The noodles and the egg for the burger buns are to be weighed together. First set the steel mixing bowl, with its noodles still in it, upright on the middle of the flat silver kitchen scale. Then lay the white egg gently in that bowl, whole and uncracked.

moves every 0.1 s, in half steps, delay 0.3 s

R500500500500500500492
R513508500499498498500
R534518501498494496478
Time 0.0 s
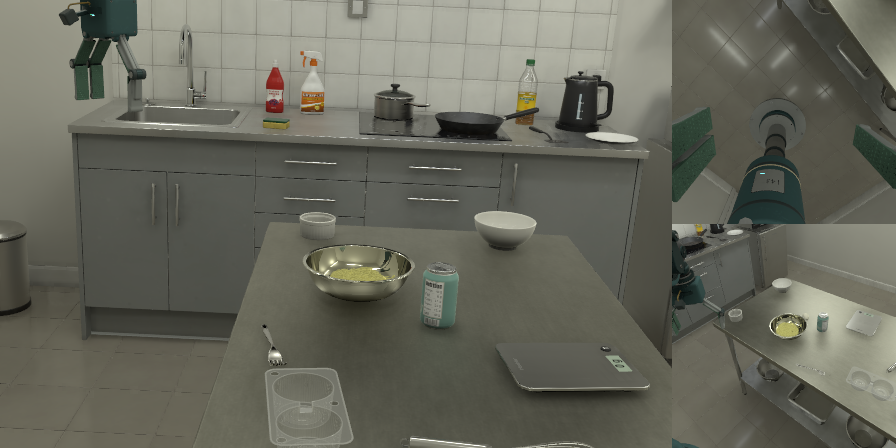C517 R391570667500600500569500428164e281419582

R559532503495492494500
R580542501493488490468
R592548502492486488500
R597550503493486486484
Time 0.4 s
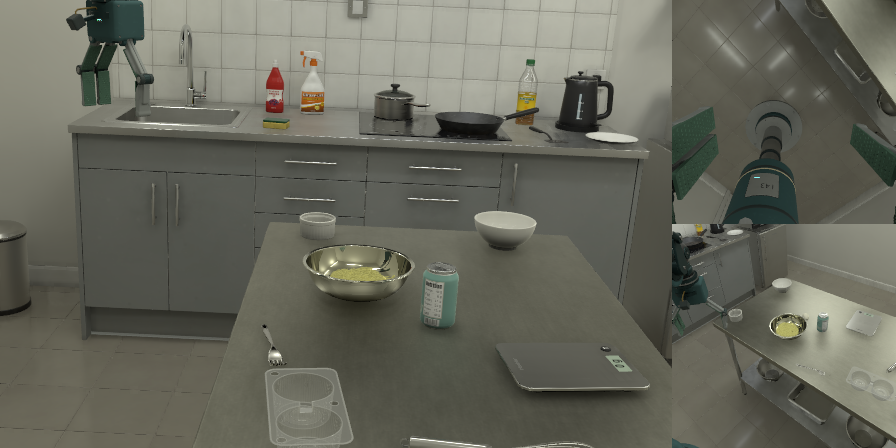C517 R397573667502600499571498430150e284419585

R597550504493486486500
R597550503491484486483
R599552503493484486500
R597552503493486486483
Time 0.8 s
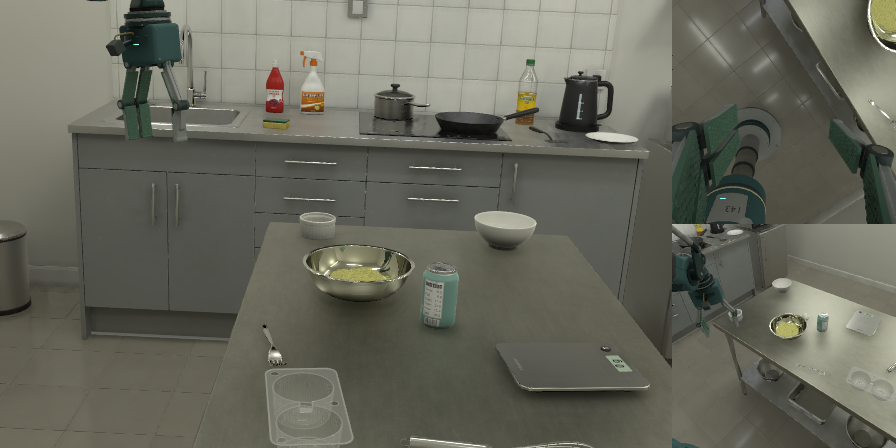C517 R417584668510599495578489438113e302418598

R598550502492486484500
R597550504492484484485
R597550504493486486500
R597552503493486486486
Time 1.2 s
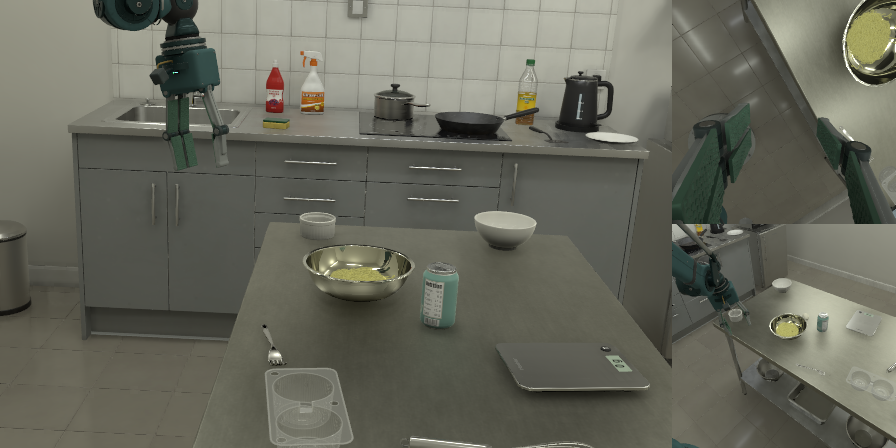C517 R438596668519598491583479448084e322421610

R595556503494486487500
R591560501494486487491
R586564499493486486500
R574564498493484486500
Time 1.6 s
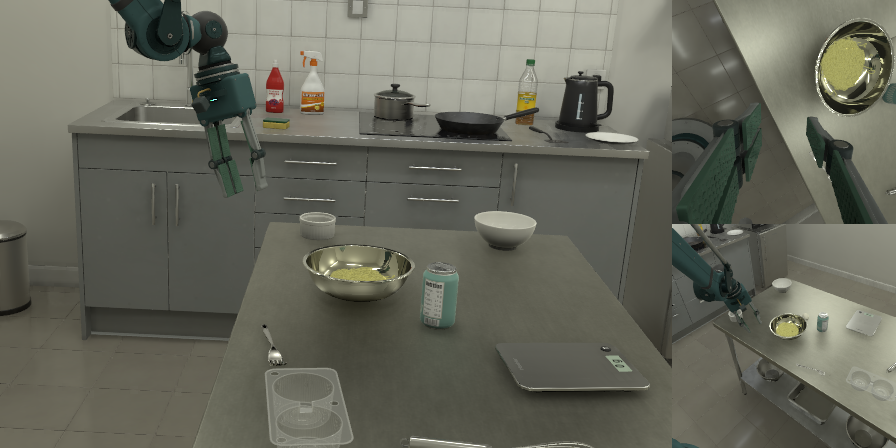C517 R460608669529595489586469459058e341428621

R555558498494486487500
R533544495495490489500
R516524497497494493500
hold
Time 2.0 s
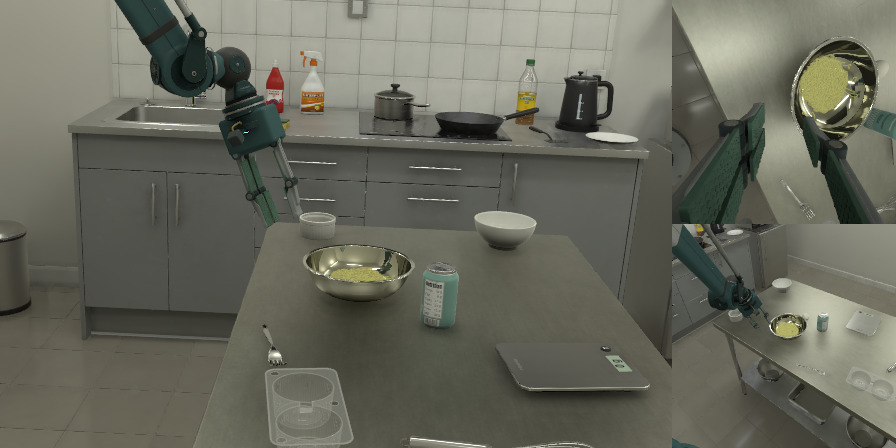C517 R478623668538592488587460471050e360437629

R500500500
hold
R500500500500500500497
R504510500
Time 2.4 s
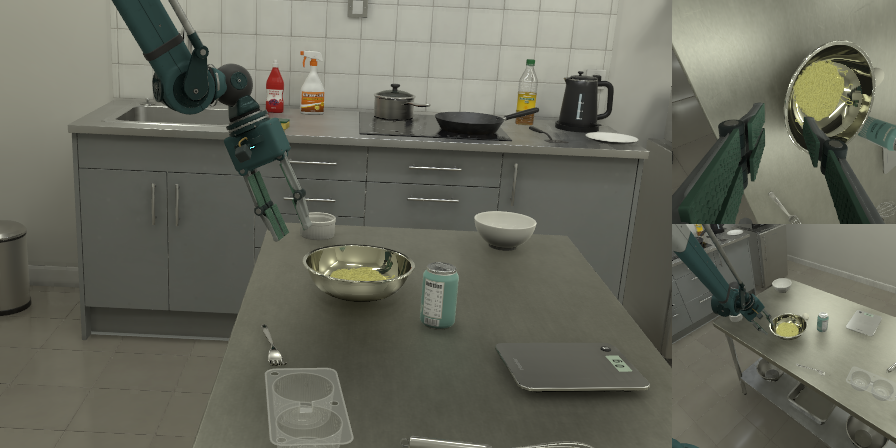C517 R481627668542590488586456475050e366442632

R512526497
R522540494500500500492
R526548494500500500490
R529552495
R529554495501500502497
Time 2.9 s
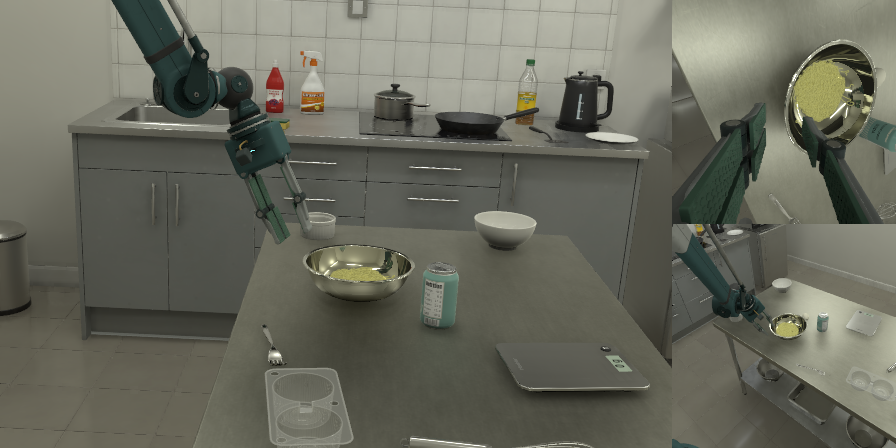C517 R482630668542590488586456475047e368443633

R524546495
R518534496
R510518497
hold
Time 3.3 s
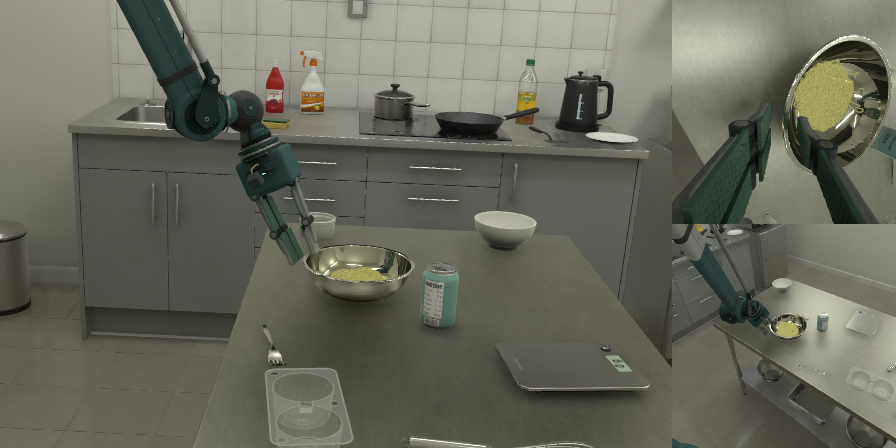C517 R488642666542590488586456475034e379451636

hold
R500498500500500500466
R500500500
hold
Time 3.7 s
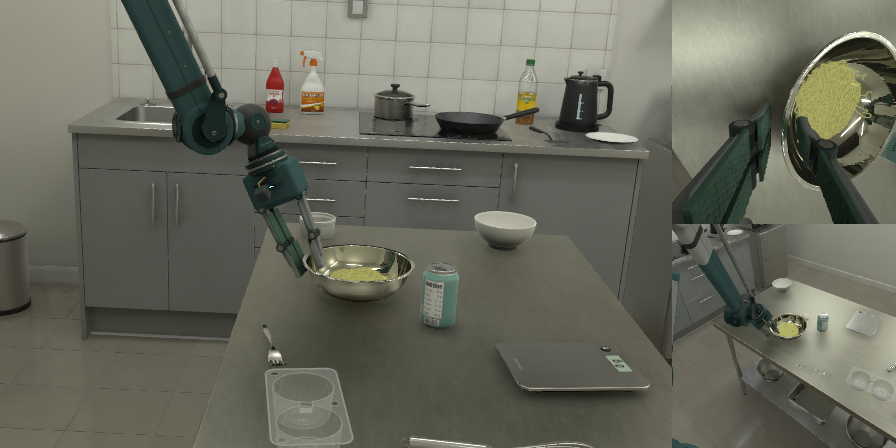C517 R491647666542590488586456474034e383455637

hold
hold
hold
hold
